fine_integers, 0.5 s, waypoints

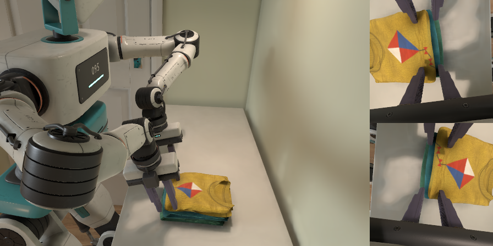R 362 -109 56, 24 20 -95, 96 10 26, 32. L 352 12 57, 27 -8 -96, -96 -10 -26, 32. Base. Camera 461 -731 630, -9 89 -45, 99 12 5
36160,-10941,5627,20203,22874,4810,3197,35209,1247,5736,-22108,20142,-3823,3214,0,0,0

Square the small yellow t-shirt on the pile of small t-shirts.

36676,-10889,5508,20202,22879,4803,3201,35754,1335,5642,-22122,20130,-3825,3212,-55,-1,4
